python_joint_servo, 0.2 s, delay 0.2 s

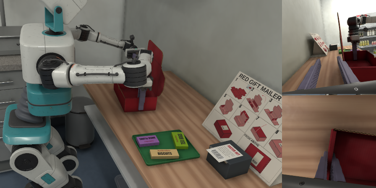R joints 101 30 -102 99 -81 82 -112, 457 -110 26, 1 0 -100, 1 100 0, 9. L joints 75 52 -90 60 2 72 -105, 584 202 132, 18 -98 -1, -98 -18 2, 51. Torso joints 295. Base. Camera 14 -1312 748, 31 84 -45, 95 -29 10
right.servo_j([1.771, 0.517, -1.782, 1.723, -1.420, 1.436, -1.952])
right.gripper.move(0.009)
left.servo_j([1.301, 0.910, -1.572, 1.039, 0.043, 1.264, -1.831])
left.gripper.move(0.051)
torso.move(0.295)
base.move(0.000, 0.000, 0.000)

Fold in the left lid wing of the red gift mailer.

right.servo_j([1.753, 0.517, -1.793, 1.722, -1.431, 1.419, -1.954])
right.gripper.move(0.000)
left.servo_j([1.316, 0.933, -1.608, 1.180, 0.051, 1.224, -1.834])
torso.move(0.293)
